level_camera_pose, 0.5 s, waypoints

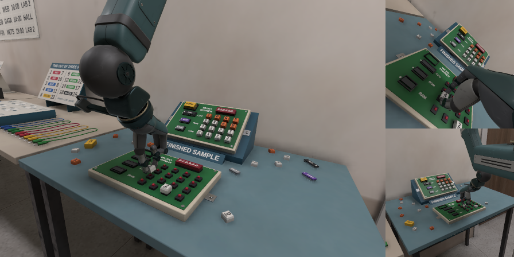R -86 215 403, -1 100 1, 49 0 87, 7, tips 15 30 124, 16 59 125, 6 44 73. Base. Camera 272, 2 29 96, 100 -5 0
R478554351499600501549500587007t500500500i500500500m500500500 B500500500

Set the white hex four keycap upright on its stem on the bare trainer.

R478556351498600501548500588004t500502499i500498499
